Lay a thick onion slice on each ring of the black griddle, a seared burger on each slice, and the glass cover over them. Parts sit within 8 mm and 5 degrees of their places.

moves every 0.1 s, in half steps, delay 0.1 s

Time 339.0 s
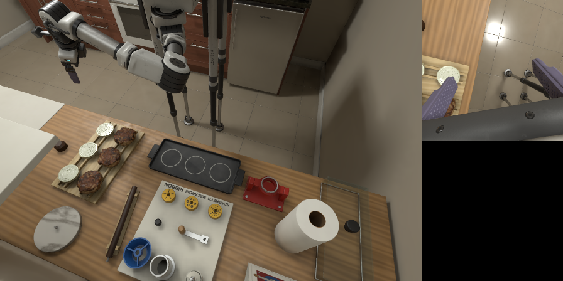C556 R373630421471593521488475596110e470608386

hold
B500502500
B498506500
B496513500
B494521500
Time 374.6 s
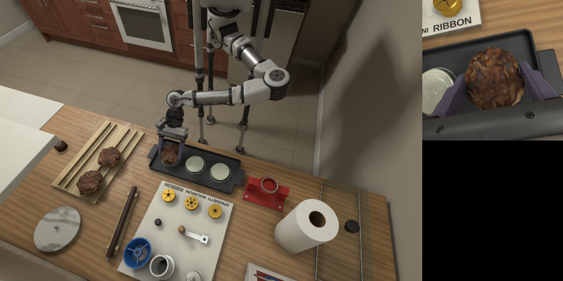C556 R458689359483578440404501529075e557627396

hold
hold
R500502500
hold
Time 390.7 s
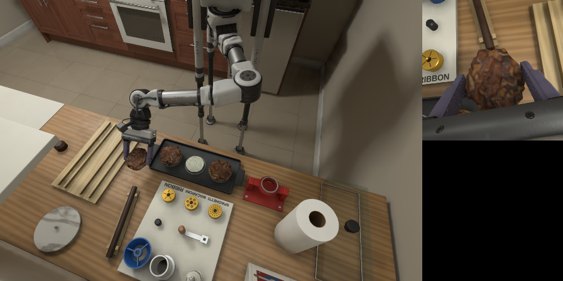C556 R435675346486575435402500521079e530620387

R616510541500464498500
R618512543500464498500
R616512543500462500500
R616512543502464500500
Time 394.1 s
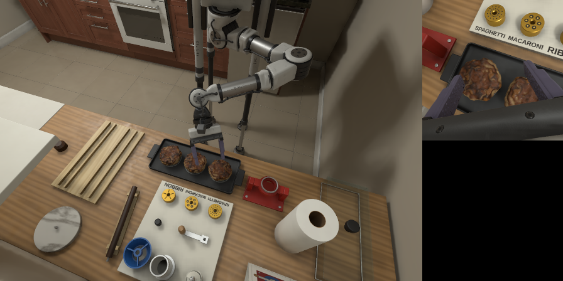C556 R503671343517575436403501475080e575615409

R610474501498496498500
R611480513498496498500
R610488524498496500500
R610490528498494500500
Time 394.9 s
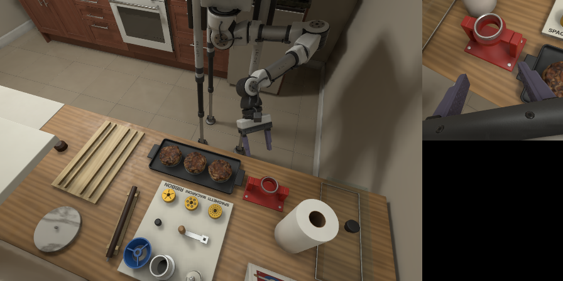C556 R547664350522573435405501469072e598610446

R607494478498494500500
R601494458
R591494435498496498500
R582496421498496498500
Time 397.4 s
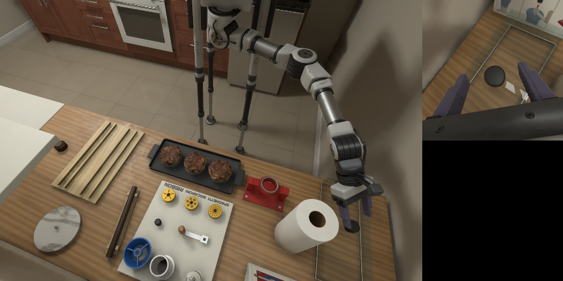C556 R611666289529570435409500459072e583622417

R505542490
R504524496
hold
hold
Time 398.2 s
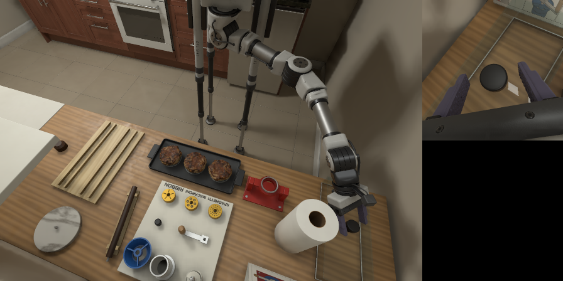C556 R612675287530570435409500458070e580627414

R500500500500500500460
R498500498500500500473
hold
hold
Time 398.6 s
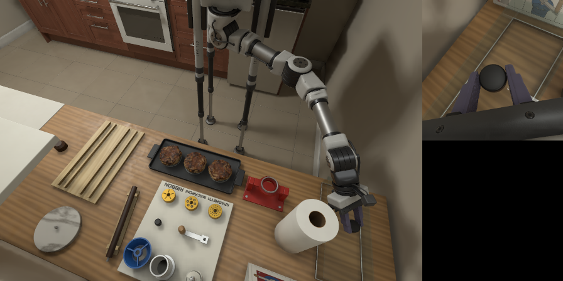C556 R612675287530570435409500458037e580627414

hold
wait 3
R502472500
R502440500
R502400500
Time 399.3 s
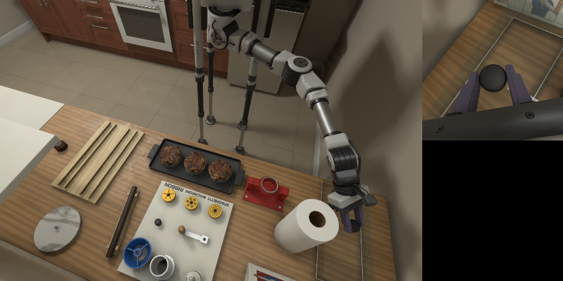C556 R612673287530570435409501458037e580627414

R500378504
R502372506
R507374508498502500500
R509378509
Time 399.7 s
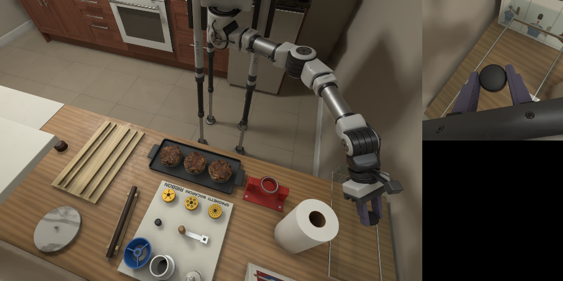C556 R613650288530570436409501458037e580616414

R509376513498504500500
R508378519498504498500
R508380525498506498500
R499384536498512498500
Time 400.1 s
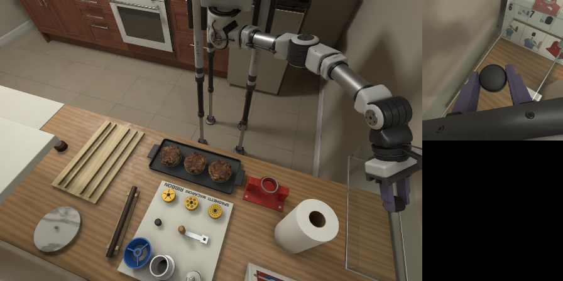C556 R614626291528570434408500461037e578605415

R486392547498518500500
R460412559498524500500
R433434565500530500500
R407464565500536500500
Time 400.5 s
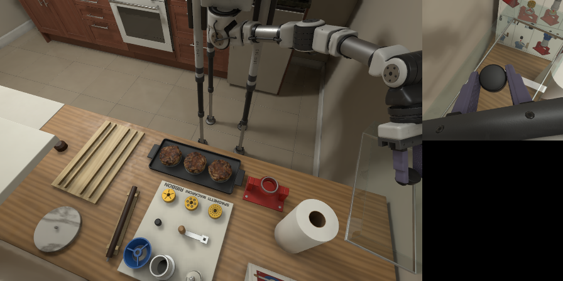C556 R610607301519570431403500474037e582596423

R394484560500536500500
R388502555498536500500
R385508549498534500500
R383516547500534500500
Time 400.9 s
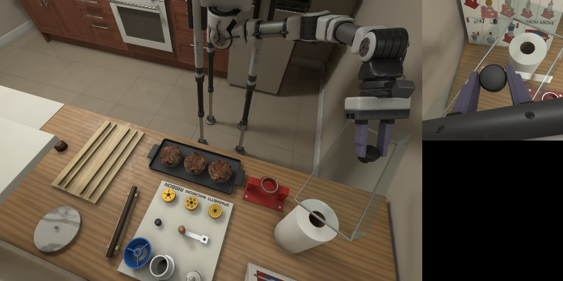C556 R589605312501570429400501499037e591596437

R381520545500532500500
R383524543500532502500
R383526543498532502500
R385528543500532502500
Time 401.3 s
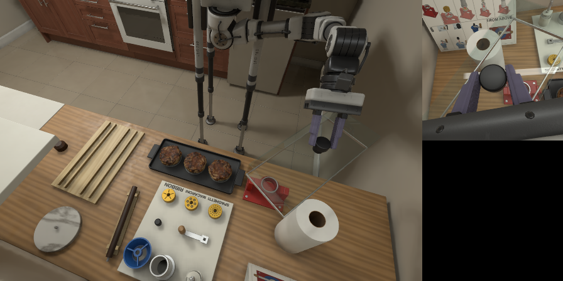C556 R565609320485570430402500521037e594599443

R383530541500532500500
R385532541500532500500
R385536541498532502500
R389536541500532502500
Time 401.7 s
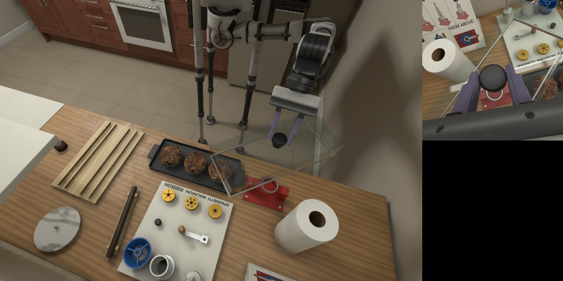C556 R542616328470570435409501542037e596604443

R389540541500532502500
R391542543500532500500
R393544542498532500500
R395546542500534500500
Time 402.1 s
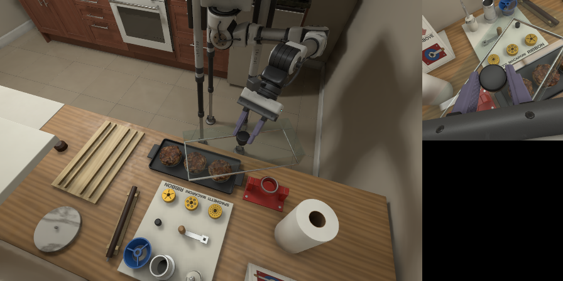C556 R520625336456570444421500562037e596610440

R399550542500534502500
R401556544500532502500
R407562543500532500500
R415570541500532500500
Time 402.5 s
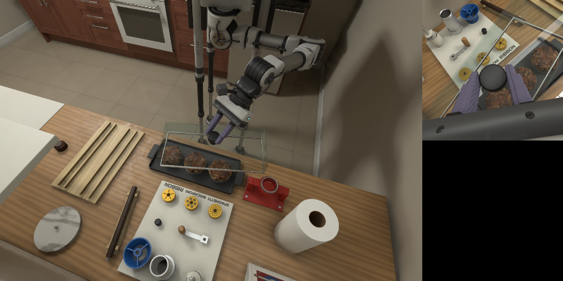C556 R499636345444570455438500578037e594617434

R423574536500530500500
R440572531500524502500
R460560523500518500500
R481536514500510500500
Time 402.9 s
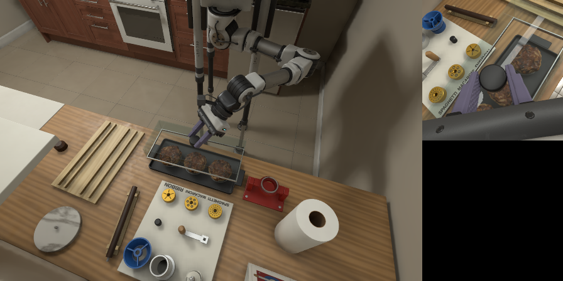C556 R485651351436570467454500589037e590626427

hold
hold
hold
hold
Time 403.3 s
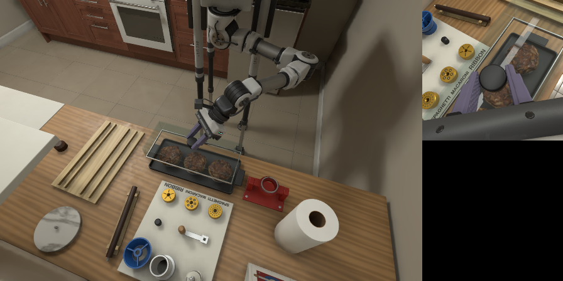C556 R483654352436570469457500590037e589629426

hold
R502494502
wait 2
R502496500
hold
R502496500498500502500
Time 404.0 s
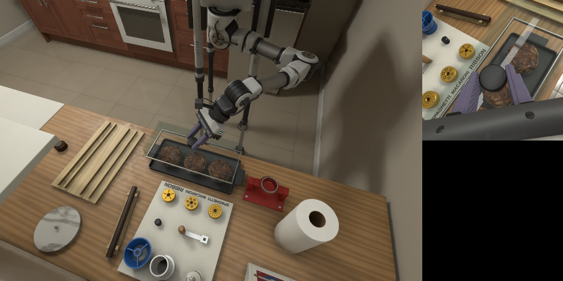C556 R483654352436570469457500590037e589629426

R500506502
R500524500
R500542498
R502552498
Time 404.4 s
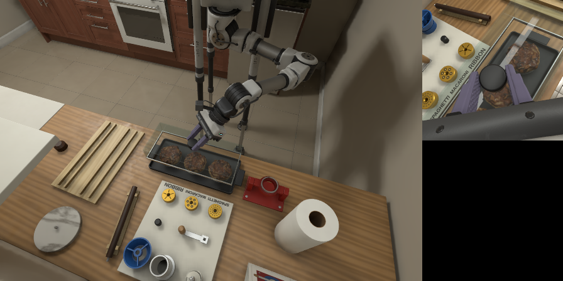C556 R483658352435569469457501590037e590631427

R502552500
R500542502500500502500
R500528502
hold
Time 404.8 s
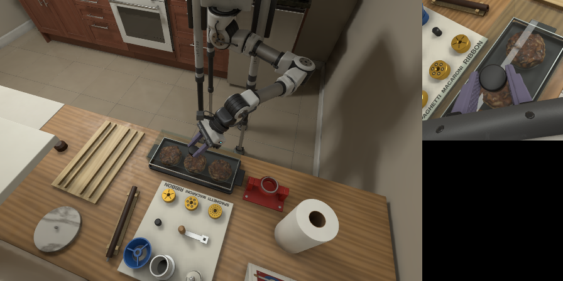C556 R483668352435569469457500590037e590636428

hold
hold
hold
R502502502
R502510502500500498500
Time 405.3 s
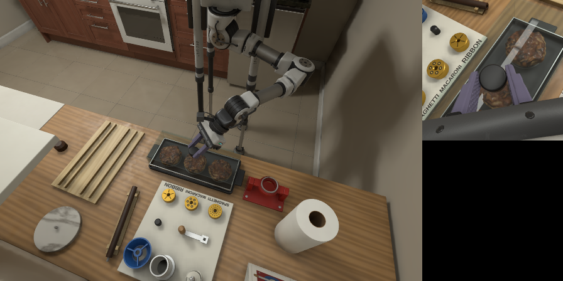C556 R483669352435569469457500590037e590637428

R502518502
R500518502
R500516502
R502512500
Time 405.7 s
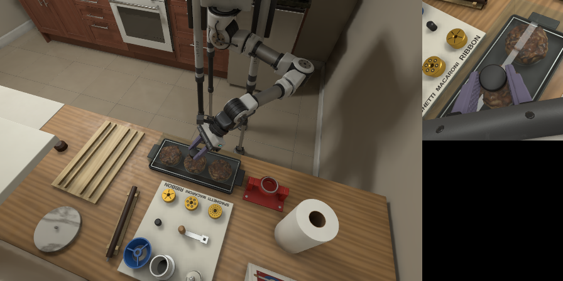C556 R483673352436570469457500590037e589639428

R502506500
hold
hold
R500498500500500500500
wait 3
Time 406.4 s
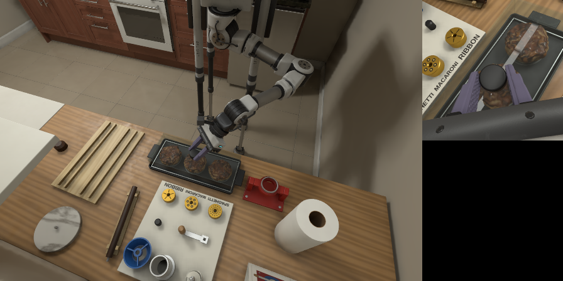C556 R483674352435570469457500590037e589640429

hold
hold
hold
hold
R500496500500500500517
R500500500
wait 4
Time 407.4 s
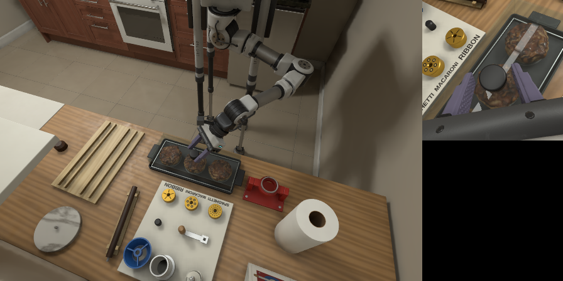C556 R483674352435570469457500590054e589640429

R500500500500500500514
R506488504
R517468509
R533444517
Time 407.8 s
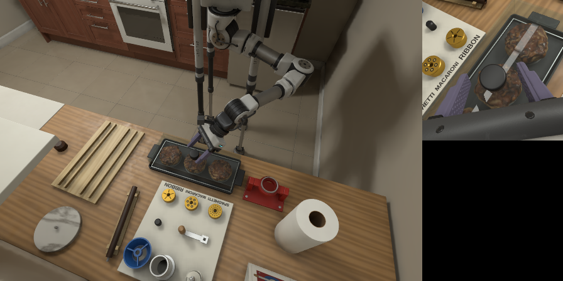C556 R484672352435570469457500590068e590639429

R550426524
R560418529
R565416533
R560428529500500500500
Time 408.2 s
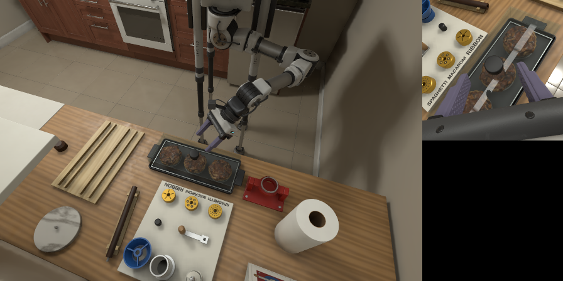C556 R494657357435570469457500590068e595633436

R552442526
R533462515
R515482507
hold
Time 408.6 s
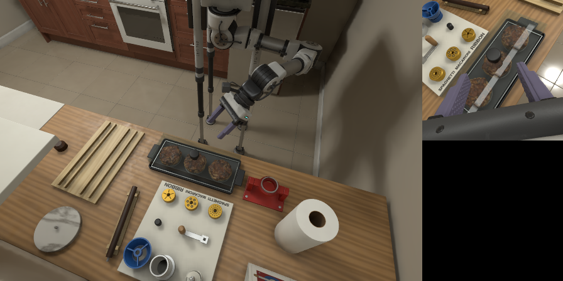C556 R503647362435570468457501590068e599630445

R500502500
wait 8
R500502500
hold
hold
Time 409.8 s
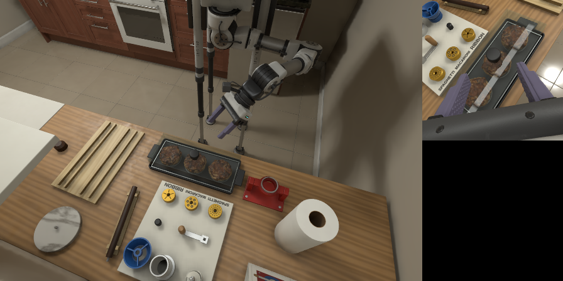C556 R503647362435570469457500590068e599630445

hold
hold
hold
hold
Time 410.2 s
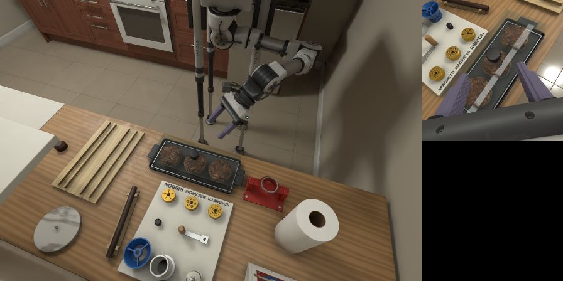C556 R503647362435570469457500590068e599630445

hold
hold
hold
hold
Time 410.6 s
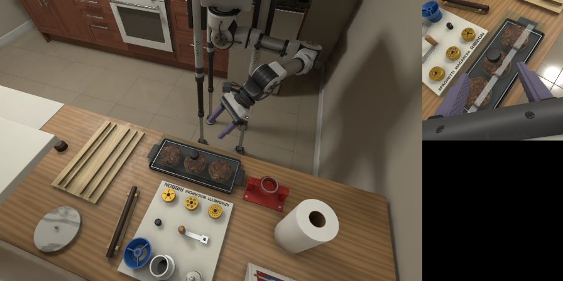C556 R503647362435570469457500590068e599630445

done
